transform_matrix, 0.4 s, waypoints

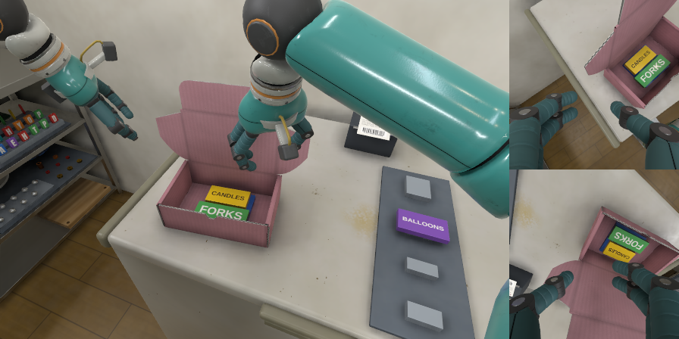R 544 -63 971, 30 11 -95, -55 83 -7, 50, tips 0 -35 145, 12 31 147, -12 31 147. L 548 218 967, 37 -22 -90, -64 -76 -8, 42, tips 0 30 145, 12 -29 147, -12 -29 146. Base. Camera 193 -158 1269, 70 24 -68, 32 -95 0
right matrix: -0.781 -0.547 0.302 0.544 -0.540 0.834 0.114 -0.063 -0.314 -0.075 -0.946 0.971; gripper: 0.050; thumb: 0.000 -0.035 0.145; index: 0.012 0.031 0.147; middle: -0.012 0.031 0.147
left matrix: 0.670 -0.641 0.375 0.548 -0.607 -0.764 -0.220 0.218 0.427 -0.080 -0.901 0.967; gripper: 0.042; thumb: 0.000 0.030 0.145; index: 0.012 -0.029 0.147; middle: -0.012 -0.029 0.146
base: 0.000 0.000 0.000

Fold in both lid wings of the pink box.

right matrix: -0.565 -0.750 0.345 0.563 -0.740 0.645 0.192 -0.093 -0.366 -0.147 -0.919 0.987; gripper: 0.039; thumb: 0.000 -0.028 0.144; index: 0.012 0.026 0.146; middle: -0.012 0.026 0.146
left matrix: 0.458 -0.798 0.391 0.567 -0.794 -0.565 -0.225 0.204 0.400 -0.208 -0.892 0.991; gripper: 0.043; thumb: 0.000 0.031 0.146; middle: -0.012 -0.029 0.147
